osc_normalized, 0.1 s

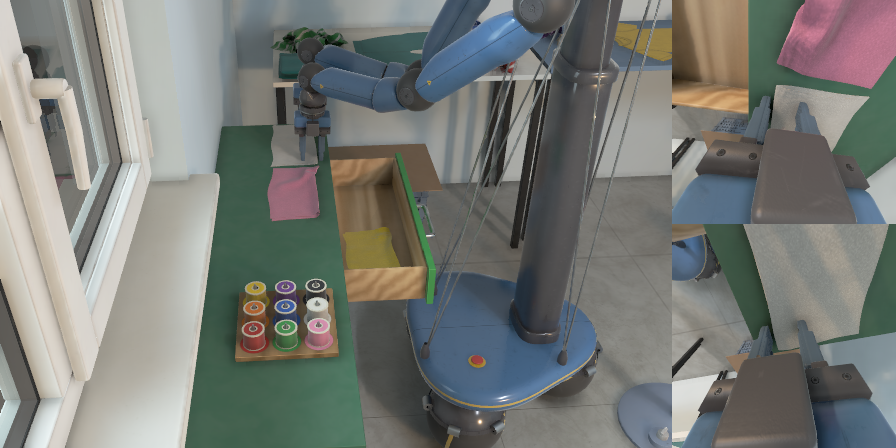R 518 -361 766, 4 0 -100, 100 0 4, 38. L 518 -177 763, 3 0 -100, 100 0 3, 38. Base. Camera 565 1553 1682, -5 -83 -55, -100 7 0

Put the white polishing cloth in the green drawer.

[0.000, -0.002, -0.004, 0.000, 0.000, 0.000, 0.19, 0.000, 0.000, 0.000, 0.000, 0.000, 0.000, 0.19, 0.000, 0.000, 0.000]
